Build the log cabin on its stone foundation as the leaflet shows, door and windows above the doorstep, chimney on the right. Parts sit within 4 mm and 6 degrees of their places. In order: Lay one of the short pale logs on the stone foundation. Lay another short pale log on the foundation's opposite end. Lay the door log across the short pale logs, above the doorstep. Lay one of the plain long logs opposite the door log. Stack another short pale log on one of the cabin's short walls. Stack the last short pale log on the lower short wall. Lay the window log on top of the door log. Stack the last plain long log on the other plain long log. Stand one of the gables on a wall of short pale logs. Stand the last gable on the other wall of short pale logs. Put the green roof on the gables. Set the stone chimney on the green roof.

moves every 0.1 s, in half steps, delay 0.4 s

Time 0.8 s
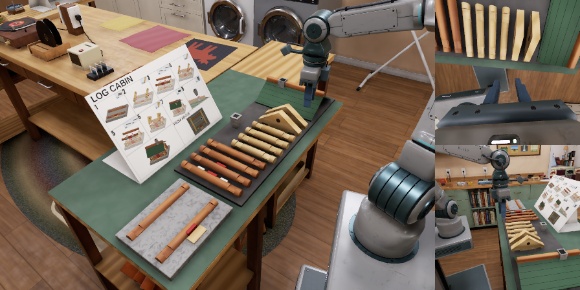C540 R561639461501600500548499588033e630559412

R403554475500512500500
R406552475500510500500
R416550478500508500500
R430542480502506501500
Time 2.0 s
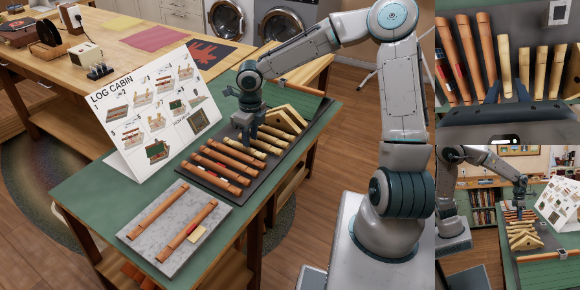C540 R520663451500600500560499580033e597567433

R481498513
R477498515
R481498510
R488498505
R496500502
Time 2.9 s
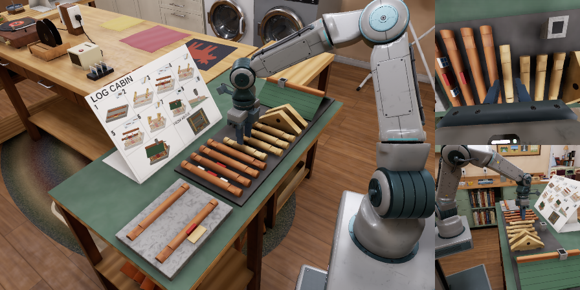C540 R516662454500600500561500579033e594569435

R498488496512500492500
R497490495
hold
hold
hold
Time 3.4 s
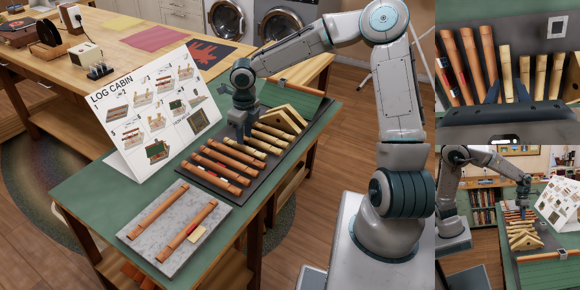C540 R516662454501600503561497579027e593567433

hold
hold
hold
R500516500
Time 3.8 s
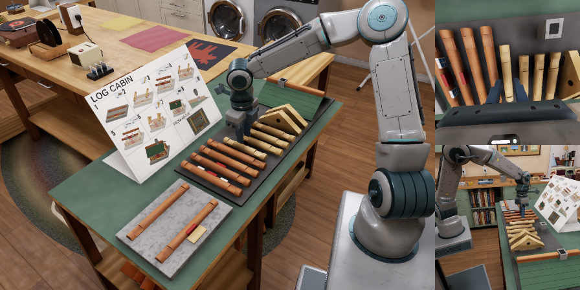C540 R516661453504600506561493579027e592567433

R502532501501498498500
R502540501
R502538501
R502530501
R502526501
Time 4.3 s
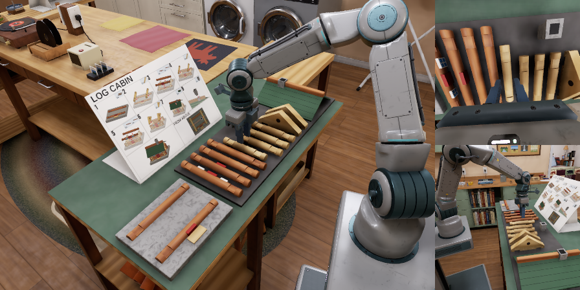C540 R516663453504600506561493579027e591568434

R500518500
R500514500
hold
hold
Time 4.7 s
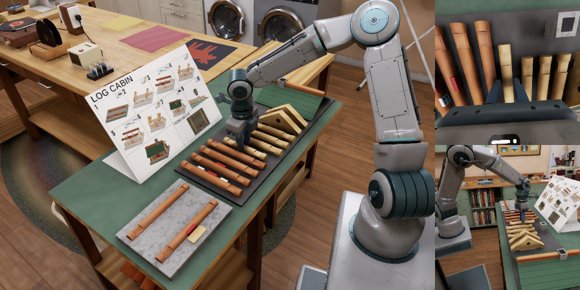C540 R516670454504600506560492579027e589570437

hold
R500500500500500500472
hold
hold
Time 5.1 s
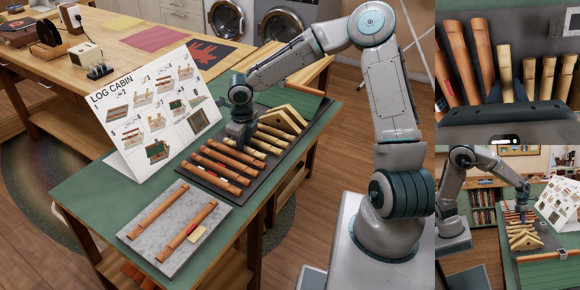C540 R516672454504600506560493579027e589571437

hold
hold
hold
R500478500
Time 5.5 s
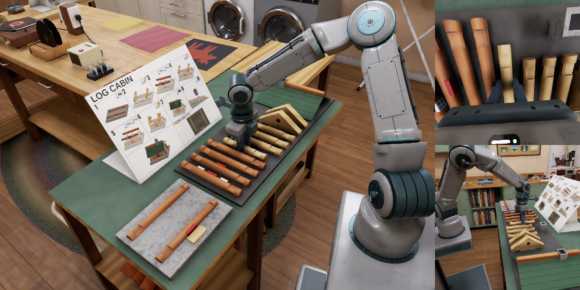C540 R516672454504600506560492579023e589571437

R500454500
R500438500
R500442500
R502452501
R500464500
R500480500
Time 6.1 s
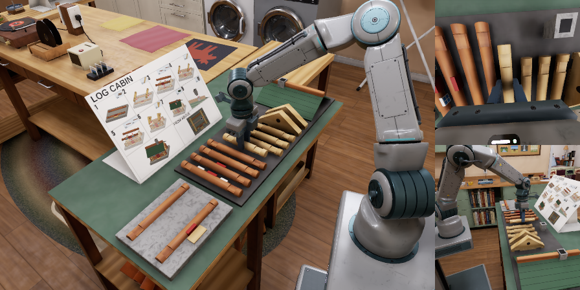C540 R516666454504600506560492579023e590570436

hold
hold
hold
R500500500 B500500504
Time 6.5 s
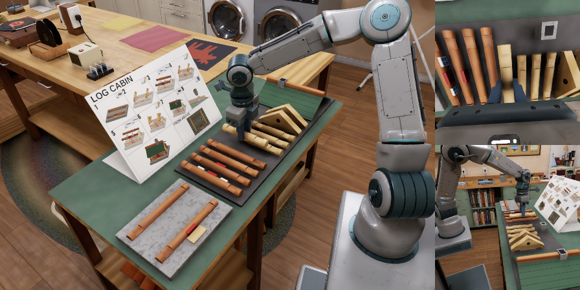C540 R516657454504600506560493579023e593566432

B500500515
B500500532
R498500499 B500500550
R497500497 B500500563
B500500572
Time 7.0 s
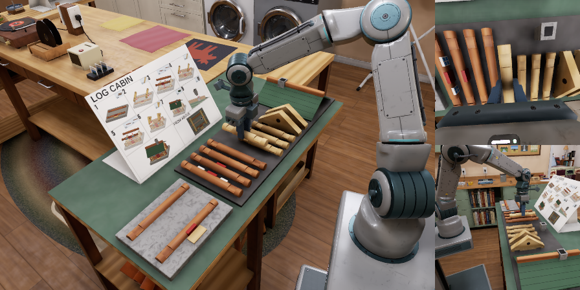C540 R516657453504600506560493580023e593566432

B500500575
B500500576
B500500571
B500500562
